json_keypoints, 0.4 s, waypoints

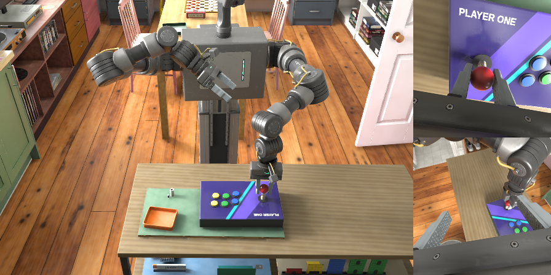R 414 -12 418, 30 75 -58, 95 -26 15, 110. L 603 102 106, 0 0 -100, -13 -99 0, 33. Base. Camera 1668 -172 1149, -80 5 -60, 6 100 0
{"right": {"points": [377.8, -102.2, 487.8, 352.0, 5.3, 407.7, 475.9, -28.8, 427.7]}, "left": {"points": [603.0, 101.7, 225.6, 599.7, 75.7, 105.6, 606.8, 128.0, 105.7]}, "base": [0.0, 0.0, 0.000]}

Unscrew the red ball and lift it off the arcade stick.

{"right": {"points": [377.1, -102.1, 488.0, 351.4, 5.3, 407.9, 475.2, -28.7, 427.9]}, "left": {"points": [603.2, 101.7, 228.0, 587.6, 74.4, 108.1, 618.4, 129.1, 108.0]}}
